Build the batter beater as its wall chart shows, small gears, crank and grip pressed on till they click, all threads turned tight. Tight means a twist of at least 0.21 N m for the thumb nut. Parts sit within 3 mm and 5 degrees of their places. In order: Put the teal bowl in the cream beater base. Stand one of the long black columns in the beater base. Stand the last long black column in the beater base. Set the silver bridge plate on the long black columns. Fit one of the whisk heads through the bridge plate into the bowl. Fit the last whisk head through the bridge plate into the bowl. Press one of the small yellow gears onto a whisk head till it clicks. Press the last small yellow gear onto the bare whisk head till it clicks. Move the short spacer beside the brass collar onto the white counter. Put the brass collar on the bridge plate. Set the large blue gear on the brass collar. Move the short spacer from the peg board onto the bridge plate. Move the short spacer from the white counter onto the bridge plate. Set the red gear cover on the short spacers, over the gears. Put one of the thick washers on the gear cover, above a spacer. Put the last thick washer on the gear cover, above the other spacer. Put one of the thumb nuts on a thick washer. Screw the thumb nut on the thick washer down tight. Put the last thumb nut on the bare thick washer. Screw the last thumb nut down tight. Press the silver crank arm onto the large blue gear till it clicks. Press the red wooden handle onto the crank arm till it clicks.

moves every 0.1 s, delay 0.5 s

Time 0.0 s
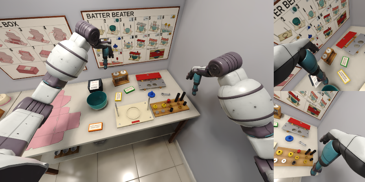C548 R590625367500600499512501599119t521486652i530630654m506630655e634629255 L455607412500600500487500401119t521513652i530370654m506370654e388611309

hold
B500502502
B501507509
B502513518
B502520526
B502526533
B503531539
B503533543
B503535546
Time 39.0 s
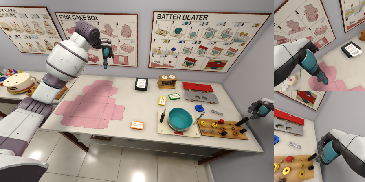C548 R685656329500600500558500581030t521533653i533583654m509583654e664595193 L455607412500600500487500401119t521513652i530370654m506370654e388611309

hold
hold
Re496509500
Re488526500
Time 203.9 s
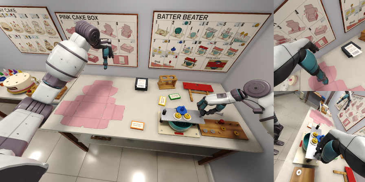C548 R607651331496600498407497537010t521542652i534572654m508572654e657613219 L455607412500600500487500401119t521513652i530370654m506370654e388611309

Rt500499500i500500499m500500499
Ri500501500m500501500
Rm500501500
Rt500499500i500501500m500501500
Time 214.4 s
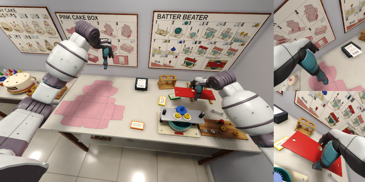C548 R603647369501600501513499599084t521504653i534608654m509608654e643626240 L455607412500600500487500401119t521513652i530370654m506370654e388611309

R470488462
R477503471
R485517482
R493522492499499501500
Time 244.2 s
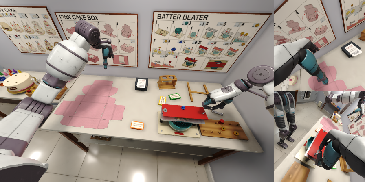C548 R607639331500600499400500510008t524536634i527574636m509555581e663600228 L455607411500600500487500401119t521513652i530370654m506370654e388611309

hold
hold
hold
hold
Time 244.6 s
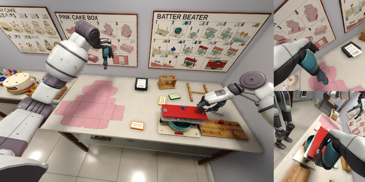C548 R606645332500600499401500511008t524536634i527574636m509555581e661602228 L455607411500600500487500401119t521513652i530370654m506370654e388611309

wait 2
R500504500
R501507500
R501509500
R500508500
R500507500
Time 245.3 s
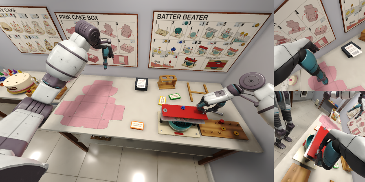C548 R606646332500600500401500511008t524536634i527574636m509555581e662602227 L455607411500600500487500401119t521513652i530370654m506370654e388611309

R500506500
hold
hold
hold
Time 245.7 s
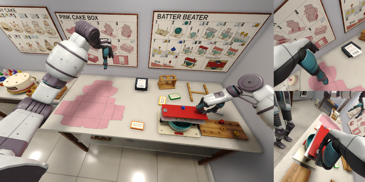C548 R606649332500600500401500511008t524536634i527574636m509555581e661604227 L455607411500600500487500401119t521513652i530370654m506370654e388611309

R500503500
R500507500
R500508500
R500505500t501504499i500496498
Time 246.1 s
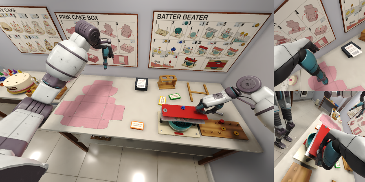C548 R606651332500600500401500511008t524536634i527574636m509555581e661604227 L455607411500600500487500401119t521513652i530370654m506370654e388611309

R500503500t500501500i500499500
Rt500499500i500501500
hold
Rt500499500i500502500
Rt500498500
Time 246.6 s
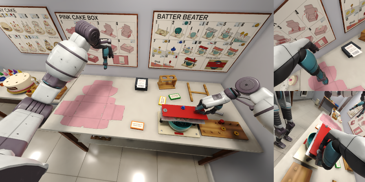C548 R606653332500600500401500511008t524536634i527574636m509555581e660605227 L455607411500600500487500401119t521513652i530370654m506370654e388611309

Rt500497500i500504501
Rt500494500i499510500m500499503
Rt500494500i498515499m500500507
Rt500497500i498514499m500500508
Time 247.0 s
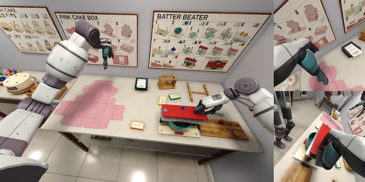C548 R606654332500600500401500511009t524535634i527574636m509555581e660605227 L455607411500600500487500401119t521513652i530370654m506370654e388611309

Rt500500499i498509499m500500507
Rt500502500m500500505
Rt500502500i500499500
Ri500495501
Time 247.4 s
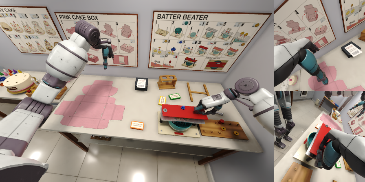C548 R606654332500600500401500511020t524529634i526584635m509554584e660605227 L455607411500600500487500401119t521513652i530370654m506370654e388611309

Ri500494501
Ri500495501
Ri500497500
Ri500498500
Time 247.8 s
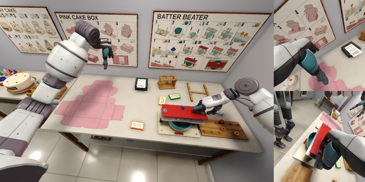C548 R606654332500600500401500511023t524529634i525592634m509554592e660605227 L455607411500600500487500401119t521513652i530370654m506370654e388611309

hold
R500500500
hold
hold
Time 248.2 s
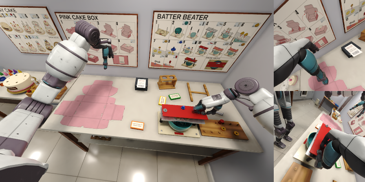C548 R606654332500600500401500511019t524530634i525586635m508554592e660605227 L455607411500600500487500401119t521513652i530370654m506370654e388611309

R500494500i500501500
R500487500
R500481500
R500481500
R500483500
R500487500
R500491500
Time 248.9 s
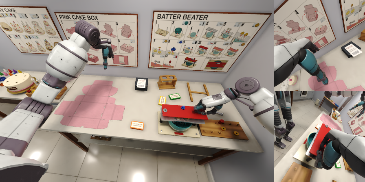C548 R606651332500600500401500511019t524530634i525586635m509554592e661604227 L455607411500600500487500401119t521513652i530370654m506370654e388611309

R500494500
hold
R500499500
hold
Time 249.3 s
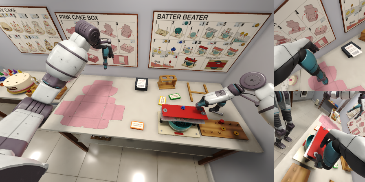C548 R606644332500600500401500511019t524530634i525586635m509554592e662602227 L455607411500600500487500401119t521513652i530370654m506370654e388611309

hold
Rt500499501i500502502m500500501
Rt501493510i500511512m499501515
Rt501479519i501527519m498512539
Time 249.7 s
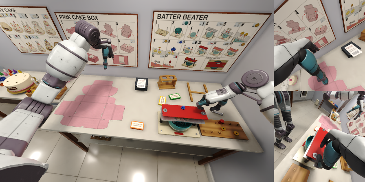C548 R606642332500600500401500511019t524530634i525586635m509554592e662601228 L455607411500600500487500401119t521513652i530370654m506370654e388611309

Rt499466517i506536514m499547555
Rt499465508i507526506m501571544
Rt497478500i507511501m502552522
Rt498490498i504506499m502529502
Rt498496499m501513499
hold
R500499500t500506501i500498500m500498500
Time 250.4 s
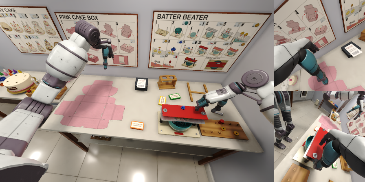C548 R606642332500600500401500511079t524502654i528620655m506582645e662601228 L455607411500600500487500401119t521513652i530370654m506370654e388611309

R500494500t500510502i500494501m500491500
R500488500t500512501i500491501m500488500
R500482500t500511500i500491500m500489500
R500477500t500510500i500490500m500490500
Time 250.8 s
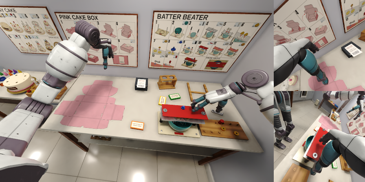C548 R606642332500600500401500511119t522486652i534630654m509628655e662601228 L455607411500600500487500401119t521513652i530370654m506370654e388611309

R501472499t500510500i500490500m500490500
R503470499t500510500i500490500m500489500
R509471498500502500500t500511500i500490500m500489500
R515475497500503500500t500510500i500490500m500489500
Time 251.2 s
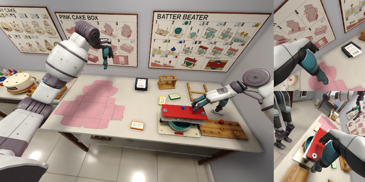C548 R606639332500600500401500511102t522498654i534621655m509619655e663600228 L455607411500600500487500401119t521513652i530370654m506370654e388611309

R520488496500504500500t500509500i500489500m500489500
R524504495500504500500t500509500i500489500m500489500e507485484
R526516495500505500500t500509500i500489500m500495500
R527522495500505500500t500508500i500495500m500495500
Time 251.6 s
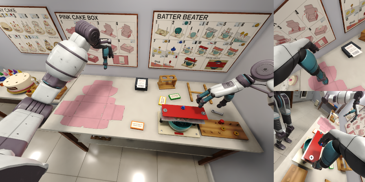C548 R607627332500600500401500511076t522510653i534608655m509605655e665595229 L455607411500600500487500401119t521513652i530370654m506370654e388611309

R526527495499505500500t500502500i500495500
R526527496500505500500t500503500i500497500m500497500
R525527496500504499500t500502499i500497499m500498499
R525528495500504499500t500501500i500499500m500499500
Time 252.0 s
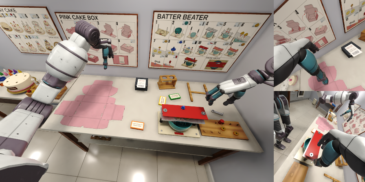C548 R616624330500600500401500517051t522522653i534595655m509591655e668589223 L455607412500600500487500401119t521513652i530370654m506370654e388611309

R526528495501505500500t500501500
R526528495501505500500
R525528495500505499500
R525527495500505499500
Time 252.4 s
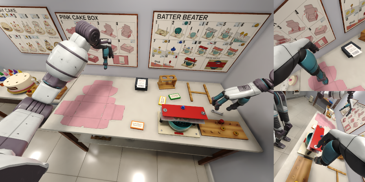C548 R627636328500600500403500525040t522527654i534588655m509588655e669588216 L455607412500600500487500401119t521513652i530370654m506370654e388611309

R524528495500504500500
R524528496500504500500e499503495
R522529496500504499500
R519528497500504499500
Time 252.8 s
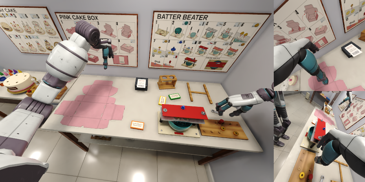C548 R637647326500600500405500531038t522529653i534588655m509587655e669587211 L455607412500600500487500401119t521513652i530370654m506370654e388611309

R514528497
R511527497500502499500
R508524498
R505521499
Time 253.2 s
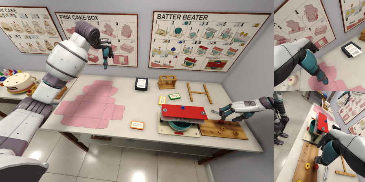C548 R648659324500600500407500537038t522529653i534588655m509587655e668589209 L455607412500600500487500401119t521513652i530370654m506370654e388611309

R503517500
R502514500
R501511500500501500500
R500509500
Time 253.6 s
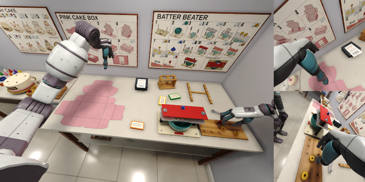C548 R653671322500600499409500541038t522529653i534588655m509587655e666594209 L455607412500600500487500401119t521513652i530370654m506370654e388611309

R500508500
R500506500
hold
hold
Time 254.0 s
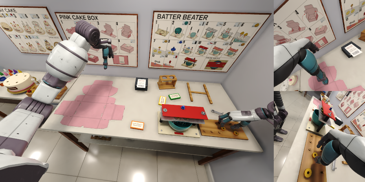C548 R655678322500600500409500541038t522529653i534588655m509587655e665598209 L455607412500600500487500401119t521513652i530370654m506370654e388611309

hold
hold
hold
hold
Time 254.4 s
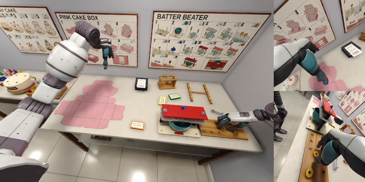C548 R655681322500600500409500542038t522529653i534588655m509587655e664600210 L455607412500600500487500401119t521513652i530370654m506370654e388611309

hold
R499507500
R499513499501499500500
R499516499
R501513500
R500510500
R500507500
hold
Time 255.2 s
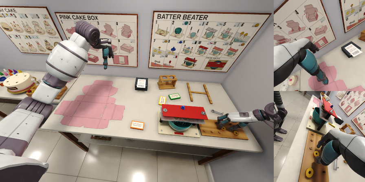C548 R655683322500600500409500542038t522529653i534588655m509587655e663601210 L455607412500600500487500401119t521513652i530370654m506370654e388611309

hold
Rt499500500i500499500
hold
hold
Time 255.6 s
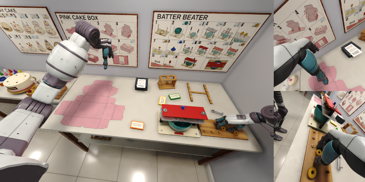C548 R654688322500600500409500541038t522529653i534588655m509587655e662604210 L455607412500600500487500401119t521513652i530370654m506370654e388611309

hold
R501500500t499502500i500497500m500498500
Rt500505500i500494500m500495500
Rt500505500m500495500
Rt500505500i500494500m500495500
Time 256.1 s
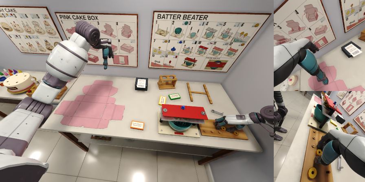C548 R655688322500600500409500541038t522529653i534587655m509587655e662604210 L455607412500600500487500401119t521513652i530370654m506370654e388611309

Rt500505500i500494500m500495500
Rt500505500i500494500m500495500
Rt500505500i500497500m500495500
Rt500504499i500497499m500498499
Rt501510497i499494498m500496498
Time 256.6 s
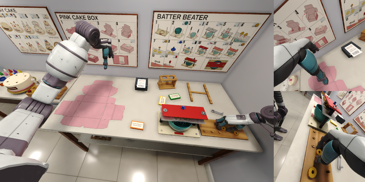C548 R655688322500600500409500541028t522533653i534581655m509582655e662604210 L455607412500600500487500401119t521513652i530370654m506370654e388611309

Rt501517495i499491497m500493497
Rt502519494m500492496
Ri498490497m500491497
Rt502518495
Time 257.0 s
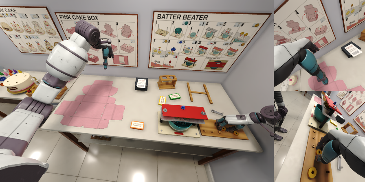C548 R655688322500600500409500541022t522535654i534578655m509578655e662604210 L455607412500600500487500401119t521513652i530370654m506370654e388611309

Rm499491497
hold
R500499500
R500491500
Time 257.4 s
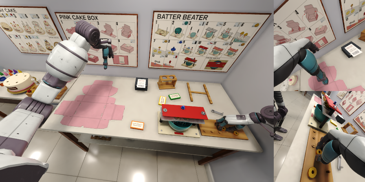C548 R655688322500600500409500541020t522537653i534577655m509578654e662604210 L455607412500600500487500401119t521513652i530370654m506370654e388611309

R500480500
R500465500e511476496
R499455500
R500446500
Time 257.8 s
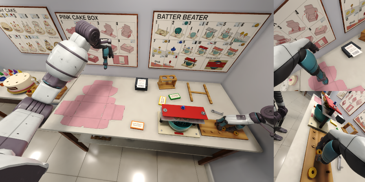C548 R655688322500600500409500541020t521537653i534577655m509578655e662604210 L455607412500600500487500401119t521513652i530370654m506370654e388611309

R499444500
R499443500
R497445500
R490446501e509465500
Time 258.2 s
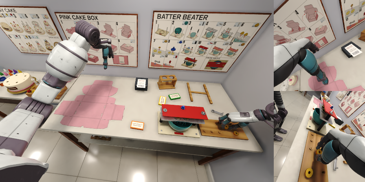C548 R655674322501600501409500541020t521537653i534577655m509578655e666595208 L455607412500600500487500401119t521513652i530370654m506370654e388611309

R479452503499498500500
R465464505500497500500
R453478506500496501500
R446490507500496501500
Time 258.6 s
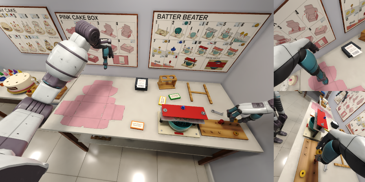C548 R654651322501600501409500541020t521537653i534577655m509578655e671580206 L455607412500600500487500401119t521513652i530370654m506370654e388611309

R445496509500495501500
R445500508500495501500
R444500508500495501500
R444500508500495501500
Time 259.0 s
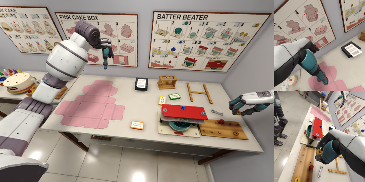C548 R641635324501600500407501537020t521537653i534577655m509578655e672574208 L455607412500600500487500401119t521513652i530370654m506370654e388611309

R444500508500495501500
R444500508500496500500
R444500508500496500500
R444499508500495501500
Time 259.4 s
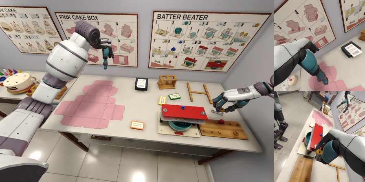C548 R617634328501600500405501531020t521537653i534577655m509578655e669587216 L455607412500600500487500401119t521513652i530370654m506370654e388611309

R444500507500495501500
R444500508501496501500
R444500507501495501500
R444499507500495500500
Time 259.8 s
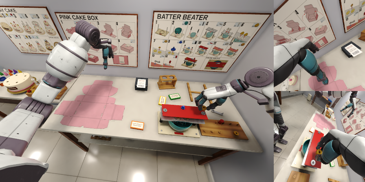C548 R593634331501600500403501524020t521537653i534577655m509578655e663600229 L455607412500600500487500401119t521513652i530370654m506370654e388611309

R446500508500496500500
R454503507500496501500
R465507505500497501500
R480511502
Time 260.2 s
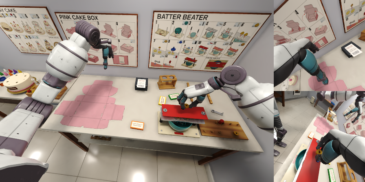C548 R570634335500600500401500517020t521537653i534577655m509578655e653611244 L455607412500600500487500401119t521513652i530370654m506370654e388611309

R492514500
R499513500
R500509500
R500504500
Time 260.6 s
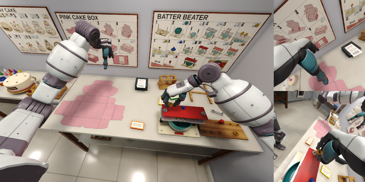C548 R550636337501600500401501512020t521537653i534577655m509578655e643618257 L455607412500600500488500401119t521513652i530370654m506370654e388611309

hold
hold
hold
hold
